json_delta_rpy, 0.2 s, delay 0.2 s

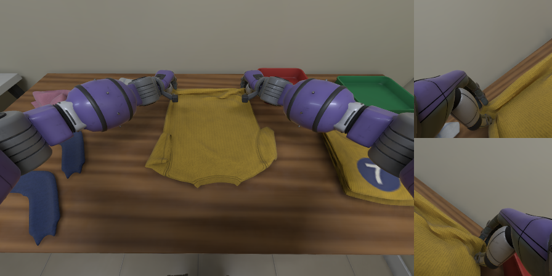R 755 -157 33, 46 7 -88, 87 13 47, 21, tips 14 28 124, 21 63 125, 4 65 125, -13 63 122. L 755 141 34, 47 -6 -88, -88 12 -47, 21, tips 14 -28 125, 21 -62 125, 4 -64 126, -13 -63 121. Base. Head 0 52. Camera 186 0 435, 62 0 -78, 0 -100 0

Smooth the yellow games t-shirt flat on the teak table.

{"right": {"position": {"x": 0.0, "y": 0.4, "z": 19.7}, "grip": 0.32, "thumb": {"thumb_x": -0.1, "thumb_y": -1.5, "thumb_z": 0.1}, "index": {"index_x": 0.0, "index_y": 2.8, "index_z": 0.0}, "middle": {"middle_x": 0.0, "middle_y": 2.2, "middle_z": 0.2}, "ring": {"ring_x": 0.0, "ring_y": 1.9, "ring_z": 0.0}}, "left": {"position": {"x": 0.1, "y": 0.0, "z": 20.0}, "rotation": {"roll": 0.0, "pitch": -0.1, "yaw": -0.4}, "grip": 0.29, "thumb": {"thumb_x": -0.7, "thumb_y": 2.4, "thumb_z": 0.6}, "index": {"index_x": 0.0, "index_y": -2.9, "index_z": 0.3}, "middle": {"middle_x": 0.0, "middle_y": -1.9, "middle_z": 0.7}, "ring": {"ring_x": 0.0, "ring_y": -2.5, "ring_z": 0.0}}}
